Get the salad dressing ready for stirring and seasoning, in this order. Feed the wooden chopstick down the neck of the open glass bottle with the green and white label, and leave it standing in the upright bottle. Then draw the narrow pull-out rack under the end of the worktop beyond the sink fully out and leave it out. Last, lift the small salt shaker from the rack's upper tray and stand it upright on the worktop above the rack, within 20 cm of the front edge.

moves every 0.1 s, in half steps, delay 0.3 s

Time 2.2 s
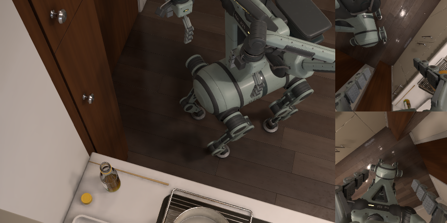C563 R514786470500600500454500589116e520743553 L566789420500600500547500412116e647753410

hold
L495502496500496500500
L487506487500488500496e489502491
L475512474500476500500e479500487
L461518461500466500487e469500480
L447524451500454500500e458496480
L438528441500444500479e449498479
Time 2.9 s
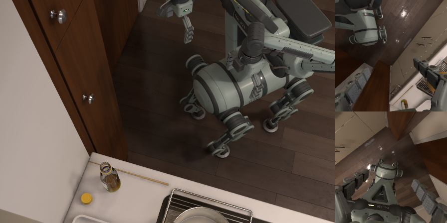C563 R514786470500600500454500589116e520743553 L564790418500600500553500415116e646753409

L435530436498440501500e444502475
L433532434498440501489e442508472
L432530435498440501500e438512469
L432530435498438501488e438514472
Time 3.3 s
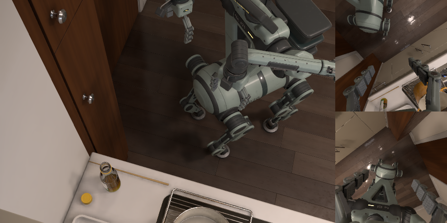C563 R514786470500600500454500589116e520743553 L552796406501600500580500441094e637752405

L432532435499438503500e438520469
L432532435499440503489e437524471
L433530434498440501500e433528473
L433530434498438501488e430526480
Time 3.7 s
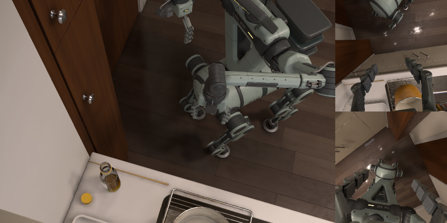C563 R514786470500600500454500589116e520743553 L537802392501600500599499484078e622754398

L432530435498438501500e429526485
L432530435497440502488e428530486
L435536436497440502500e427536489
L437542439499438503489e428542491
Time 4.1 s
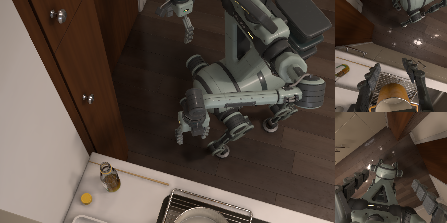C563 R514785470500600500454500589116e520743553 L522809377501600501595499531061e606760393

L443550444499438503500e434546489
L446558449498440501488e442558486
L456566457498444501500e454562483
L465574466498452501493e466560482
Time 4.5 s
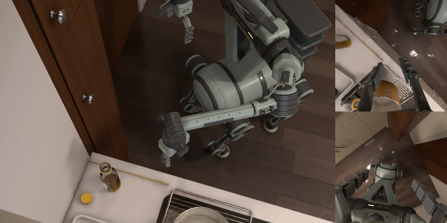C563 R514785470500600500454500589116e520743553 L508818363501600501571499571044e589768390

L474566476497464502500e480546485
L483556485498476501500
L492540491498486501500
L496526498
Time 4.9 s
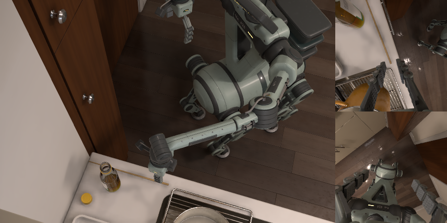C563 R514786470500600500454500589116e520743553 L499833355501600501538499592032e577781387

L500512500
L500504500
hold
hold
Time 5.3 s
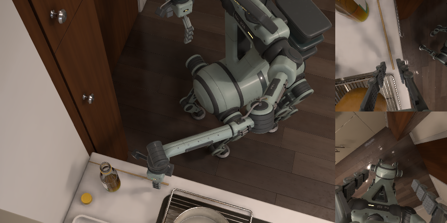C563 R514785470500600500454500589116e520743553 L497841353501600500530500596032e576786386

L500498500500500500497
L500502500
L498508501
L498512501
L499510503500502500497
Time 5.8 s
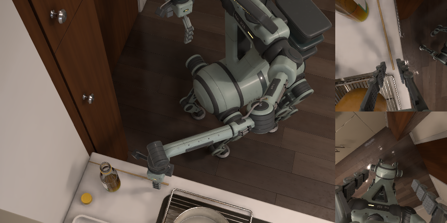C563 R514785470500600500454500589116e520743553 L497841353500600500530500595029e576786385

L501510502
L500510500
L500512500
L498512501
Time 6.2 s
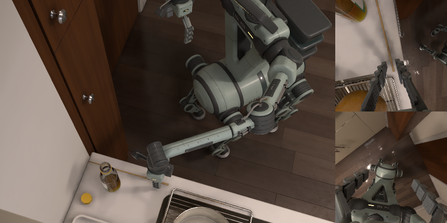C563 R514786470500600500454500589116e520743553 L497844353500600500531500595026e576786385

L500510500
L500510500
L500512500
L500512500
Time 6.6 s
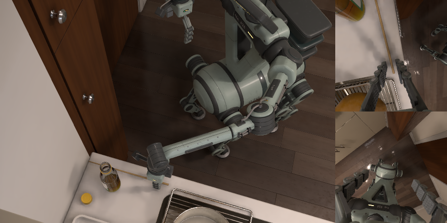C563 R514786470500600500454500589116e520743553 L497846354500600500531500595026e576787385

L500518500
L500502500
hold
hold
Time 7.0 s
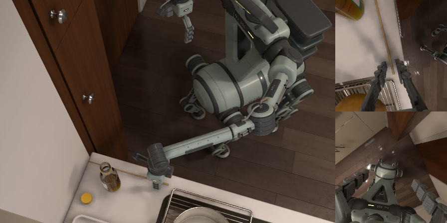C563 R515785471500600500453500589116e520743553 L497847354500600500531500595026e576787384

hold
hold
hold
L500502500500500500490
L500502500500500500490
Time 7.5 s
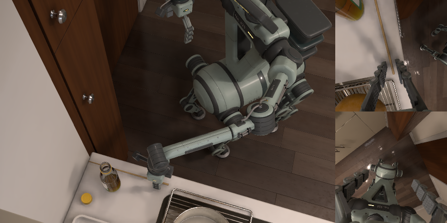C563 R514785470500600500454500589116e520743553 L497847354500600500531500595026e576787384

L500502500500500500490
hold
L499500498500500500480
L499500498
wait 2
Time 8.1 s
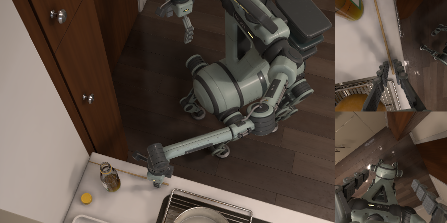C563 R514785470500600500454500589116e520743553 L497847354500600500531500595016e576787384

hold
hold
hold
hold
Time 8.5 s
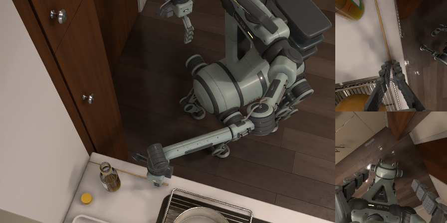C563 R514785470500600500454500589116e520743553 L497847353500600500531500595006e576787384

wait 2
L503492501
L504482499
L508468497498502501500
L509456499496504501500
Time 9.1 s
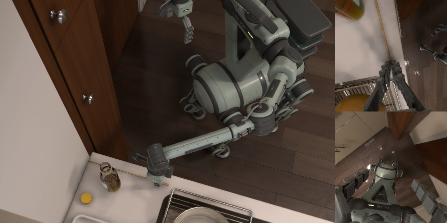C563 R514785470500600500454500589116e520743553 L497847353500600500531500595005e576787384

L507440500489510498500
L504428502482516495500e504468517
L500422507475524495500e505474511
L494418509468530495500e508480509
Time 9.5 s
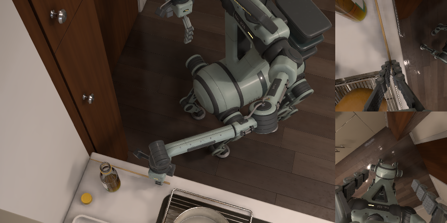C563 R514786470500600500454500589116e520743553 L499840353500600498532502595005e578784385

L491414511465532495500e506484508
L491414511463532496500e506486505
L491414511463532496500e505488504
L491414511465534495500e505490504
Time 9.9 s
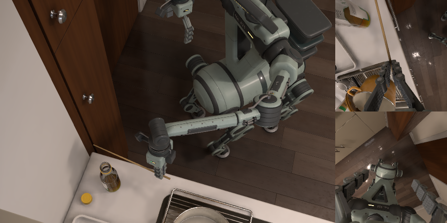C563 R514786470500600500454500589116e520743553 L499823354501598479548518586005e580778388

L491414511462534494500e502492503
L489414512462532494500e503492505
L489414512463532496500e509484506
L489414512463534496500e517476508
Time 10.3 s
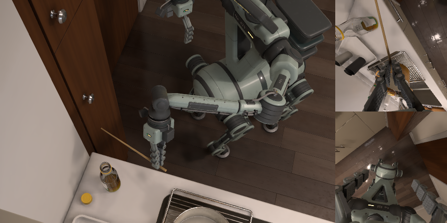C563 R514785470500600500453500589116e520743553 L496803357495588453569537563005e581775389

L491414511463534496500e523474509
L489414512463534496500e526474509
L489414512463534496500e526476506
L489412512463534496500e528478505
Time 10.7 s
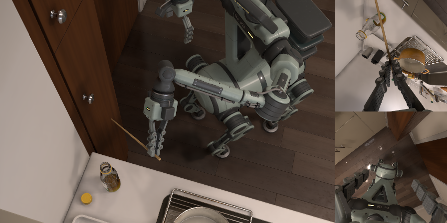C563 R514785470500600500454500589116e520743553 L494784360483572433582548530005e583771390

L489412512463534496500e528482503
L489414512463534496500e529486500
L482418510463534496500e528490498
L473426504463534496500e522496497
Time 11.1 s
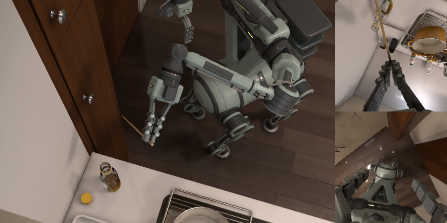C563 R514785470500600500454500589116e520743553 L492764363466552422587548494005e589766392

L461438493463534496500e514504493
L450450483462534497500e505512487
L435462476462534497500e497518485
L427470470463534496500e488520486
